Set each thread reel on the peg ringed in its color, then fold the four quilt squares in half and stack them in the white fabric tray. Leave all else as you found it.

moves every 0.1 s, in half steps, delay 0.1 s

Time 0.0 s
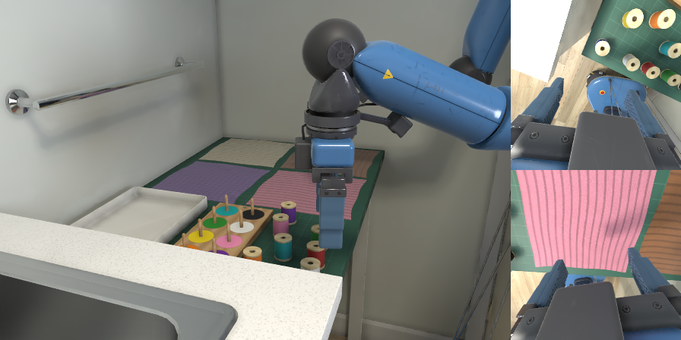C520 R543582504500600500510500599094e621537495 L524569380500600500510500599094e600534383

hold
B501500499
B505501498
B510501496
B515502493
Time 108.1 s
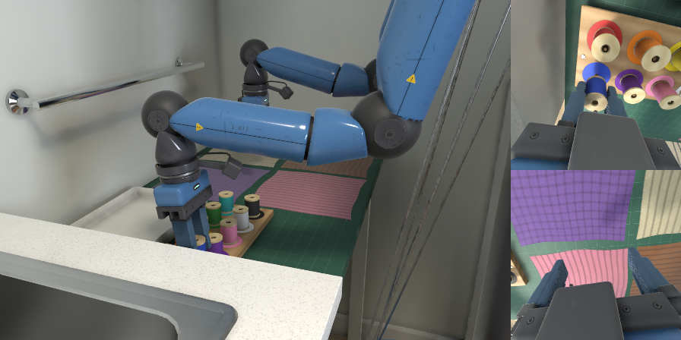C520 R500582526500600500527500596094e575537503 L474593404513599495536500593032e546537395

L500510500
L500510500
L500510500
L500510500
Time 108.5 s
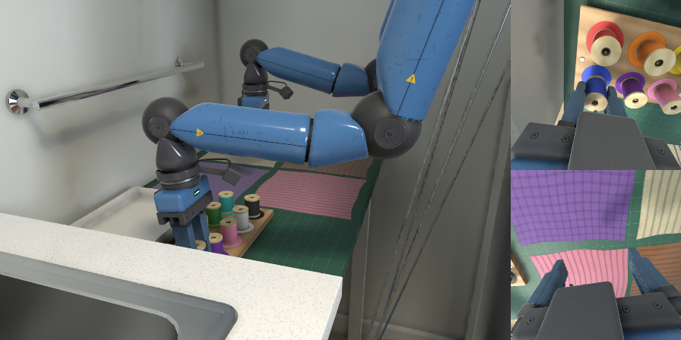C520 R500582526500600500527500596094e575537503 L474595404513599495536500593032e546537395

L500510500
L500510500
L500510500
L500508500
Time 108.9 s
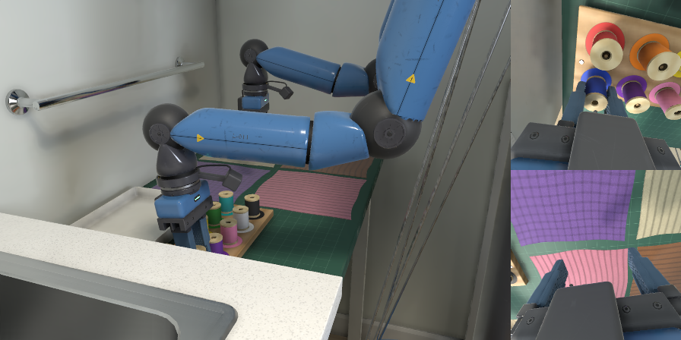C520 R500582526500600500527500596094e575537503 L474598404513599495536500593032e546537395

L500508500
L500508500
L500506500
hold
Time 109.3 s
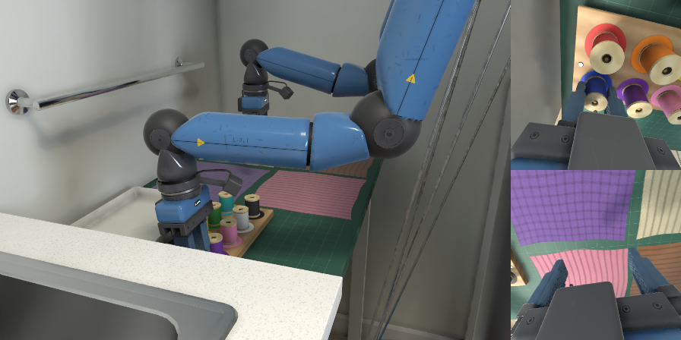C520 R500582526500600500527500596094e575537503 L474599404513599495536500593032e546537395

L500500500
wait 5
L500500500500500500513
hold
hold
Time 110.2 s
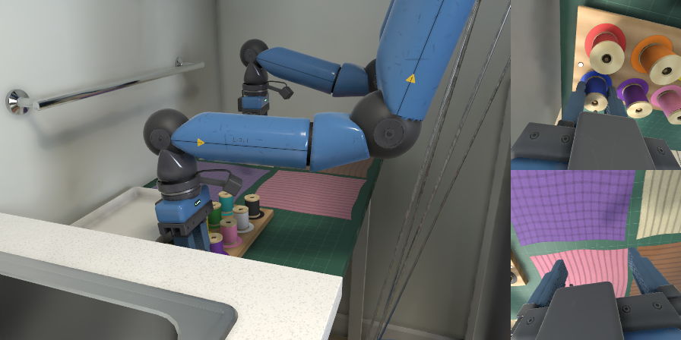C520 R500582526500600500527500596094e575537503 L474599404513599495536500593032e546537395

hold
hold
hold
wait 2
L501490499
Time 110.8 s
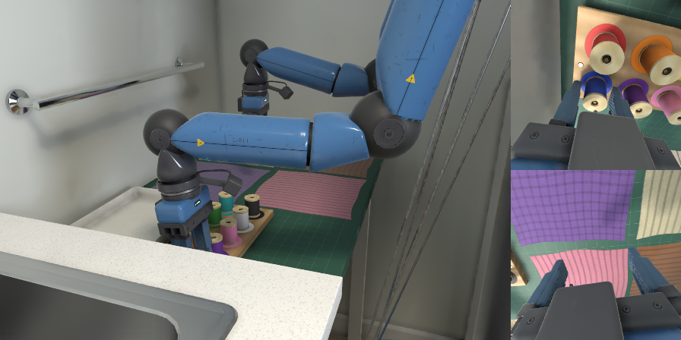C520 R500582526500600500527500596094e575537503 L474599404513599495536500593045e546537395

L501478499
L500464500
R504500499 L501454501
R511500498 L504448507
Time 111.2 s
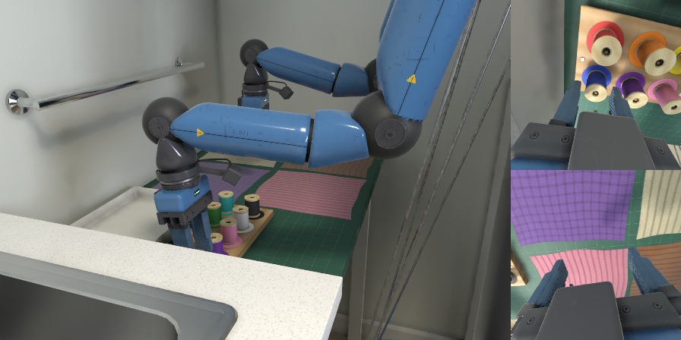C520 R500582526500600500527500596094e576537503 L474592404513599495536500593045e546537395

R514500498500504500497 L511448515500504500500
R514500498500514500500 L517466525501514499500
R513500499500526500494 L522488534503524500503
R516500497500530500500 L526498541503528500500
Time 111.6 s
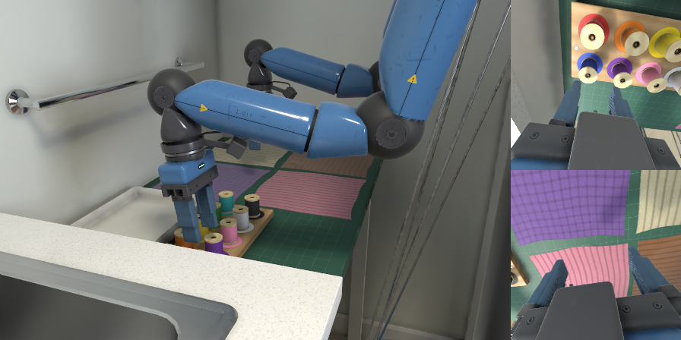C520 R503582526500600500537500593090e578537502 L478584409512599495545499589045e548537396

R520500495500530500494 L532500547503528500500
R524500497500530500500 L533500548503528500500
R527500497500530500497 L533498548503528500500
R526500496500530500500 L533498548503528500500
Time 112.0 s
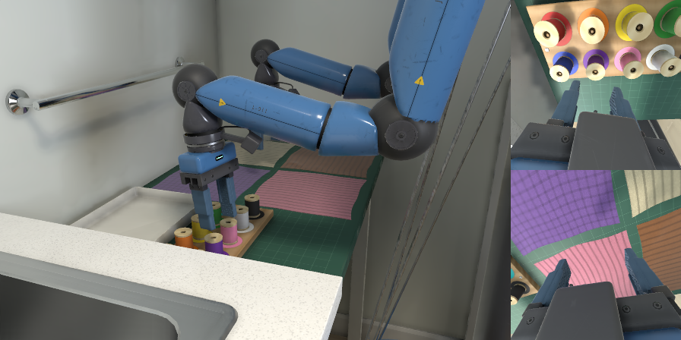C520 R508582525500600500558500582081e583538501 L485584420510599494563498577048e553538397

R526500496500530500497 L533500548504530502500
R526500496500530500500 L533500548504530502500
R526502496500530500497 L530498548503528500500
R524502494500530500500 L530500548503528500500
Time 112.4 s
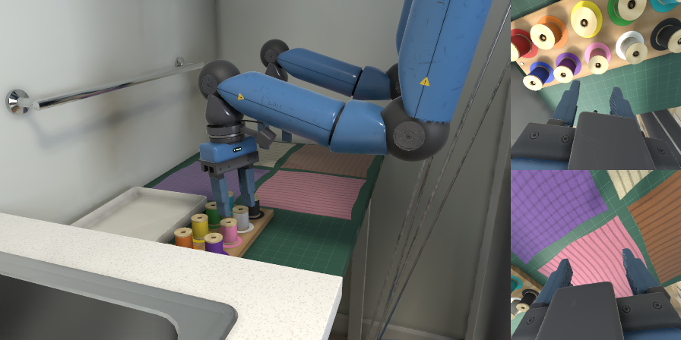C520 R514582524500600500575500566075e589539499 L492584430508600494579498561048e557539398

R526500496499530499497 L531500550503528500500
R526500496500530500500 L533498548504528502500
R526502496500530500497 L533498548504528502500
R526500496500530500500 L531498550503528500500
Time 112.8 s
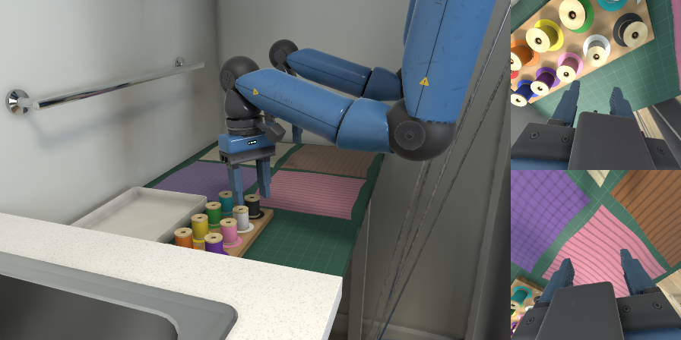C520 R519583523500600500588500547069e594540497 L499584441505600494591498542048e560539398

R526500496500530500497 L531498550503528500500
R524500497500530500500 L531500550503528500500
R524502497500530500497 L532500547503528500500
R524502494500530500500 L530498548504528502500
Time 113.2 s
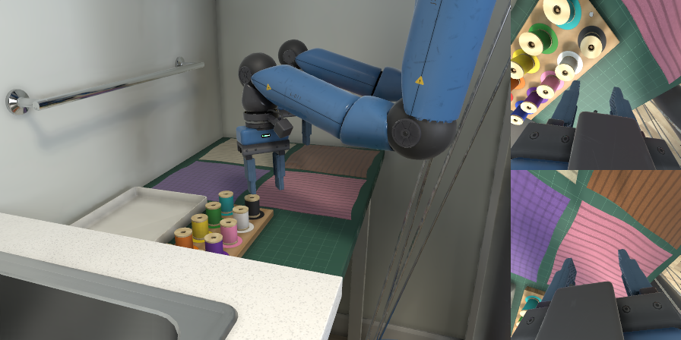C520 R525583522500600500597500525063e599540495 L506584452504600495598497522048e560539400

R526500496500530500496 L531498550504528502500
R526500496500530500500 L533498548503528500500
R526500496499530499497 L533498548503530500500
R526500496500530500500 L531498550503530500500
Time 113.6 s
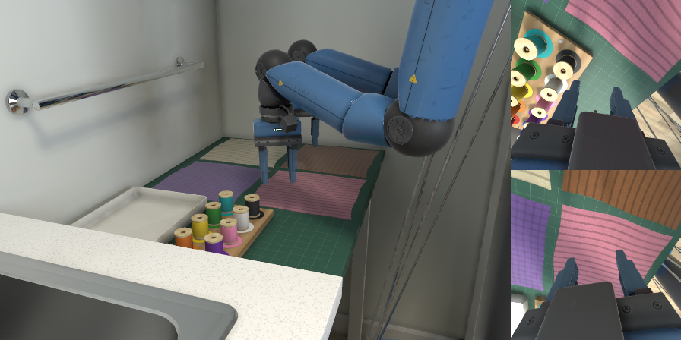C520 R531583521500600500600500501056e604539493 L513584463502600496600498499048e560539403

R526500496500530500497 L531500550503528500500
R523502495500530500500 L533500548504528499500
R519502497500530500497 L532498547504528499503
R516502497500530500500 L526498541504528502500
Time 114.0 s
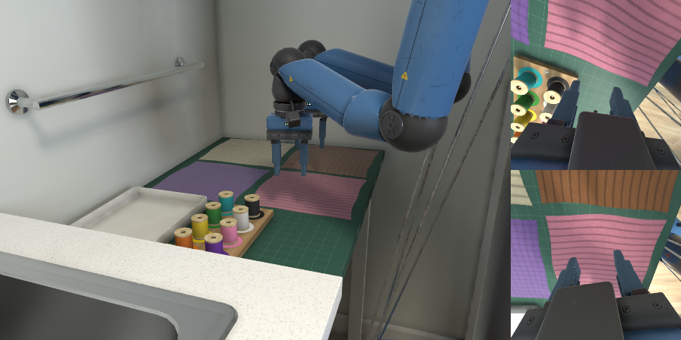C520 R536584520500600500598500478050e609539491 L520584474501600498597498477048e559538407

R511504498500528500500 L521502532504526502500
R514514498500518500500 L517514525503516500500
R519526497 L514526522500506500500
R514526498 L509526513500502500500
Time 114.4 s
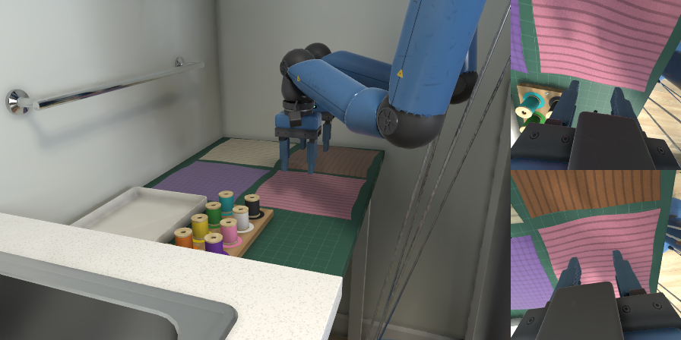C520 R539587520500600500594500465050e613538490 L524587480500600499594500465051e559538410

R507522499 L503520506
R500512500 L501512501
hold
hold
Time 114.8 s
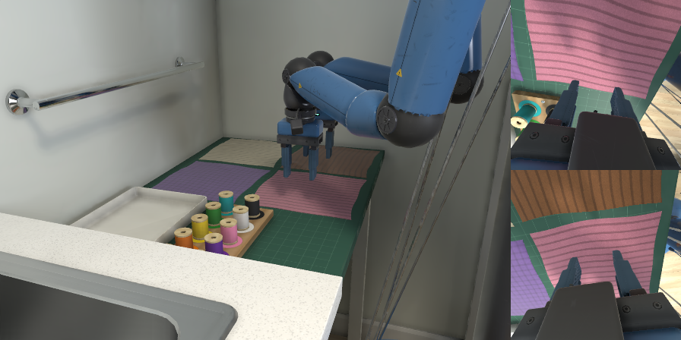C520 R540590520500600500594500465050e614538489 L525590481500600500593500464051e559538410

hold
R500504500 L500504500
R500518500e500518500 L500518500e500518500
R501534499e500536500 L499534499e500536500
R501540499e500544500 L499540499e500544500
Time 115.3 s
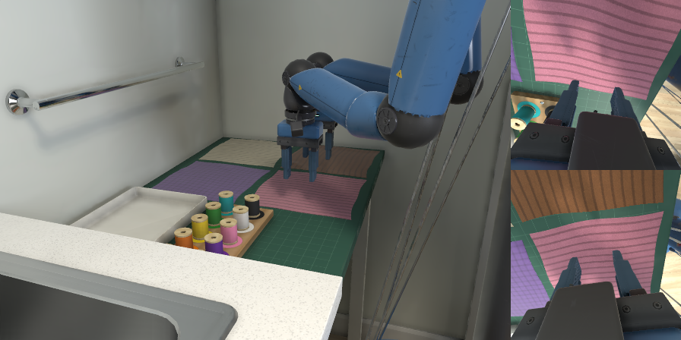C520 R540593520500600500594500465050e614542489 L525593481500600500593500464051e559541410

R500536500e499542501 L500536500e500540500
R500526500e499530501 L500526500e500530500
R500510500
hold
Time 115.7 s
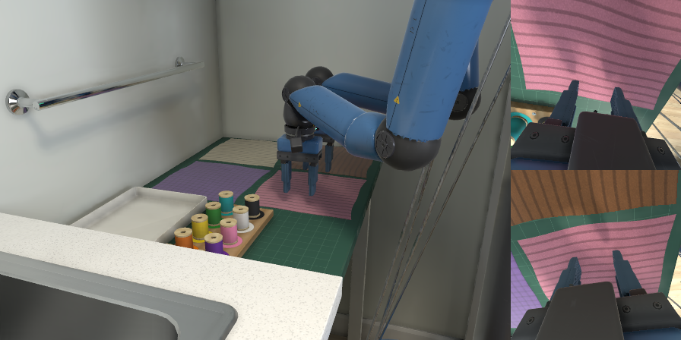C520 R540600520500600500594500465050e614548489 L524600481500600500593500464051e559548410

R500500500
hold
hold
R500504500 L500504500
R500508500 L501508501
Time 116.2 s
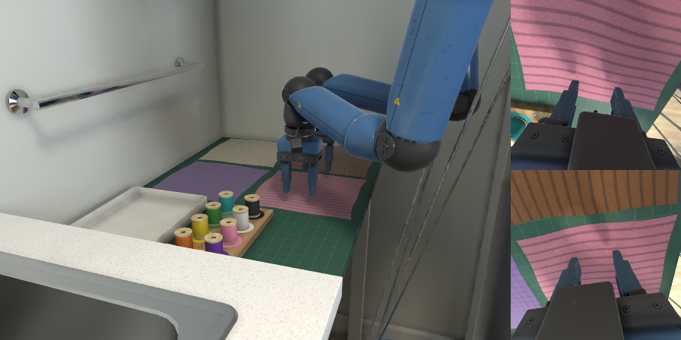C520 R540600520500600500594500465050e614548489 L524600481500600500593500464051e559548410

R500512500 L503514500
R500516500 L500518500
R500518500 L500518500
R500518500 L500518500
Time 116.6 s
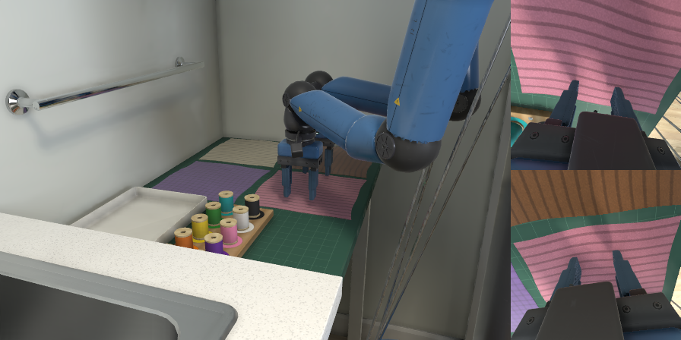C520 R540603520500600500594500465050e614548489 L525603481500600500593500464051e560548410

R500514500 L500514500
R500508500 L500510500
R500504500
hold
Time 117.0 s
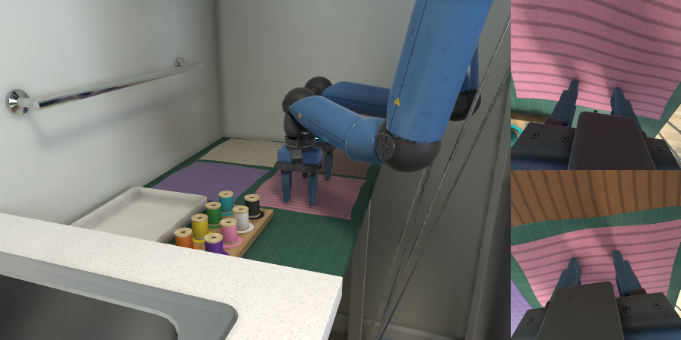C520 R540606520500600500594500465050e614548489 L525606481500600500593500464051e560548410

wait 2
L500500500
R500502500 L500502500
L500504500
R500502500
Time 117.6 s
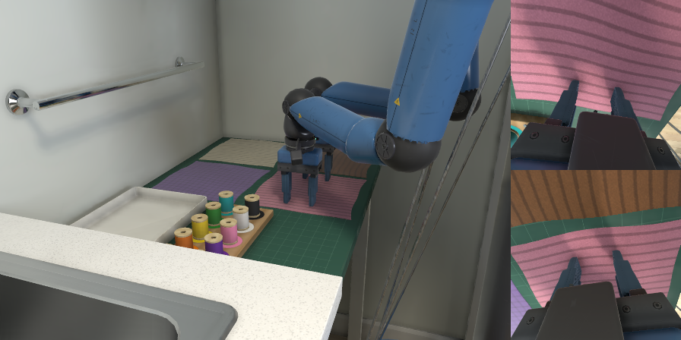C520 R540606520500600500594500465050e614548489 L525606481500600500593500464051e560548410

R500502500 L500502500
R500502500
R500502500 L500502500
hold
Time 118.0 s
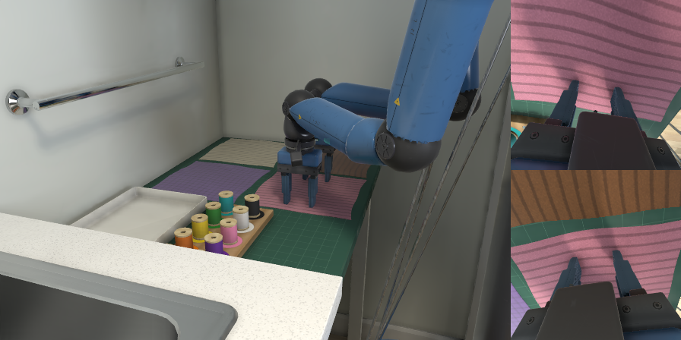C520 R540607520500600500594500465050e614548489 L524607481500600500593500464051e560548410

R500502500 L500502500
L501504499500500500497
R500502500
hold
L500504500500500500496
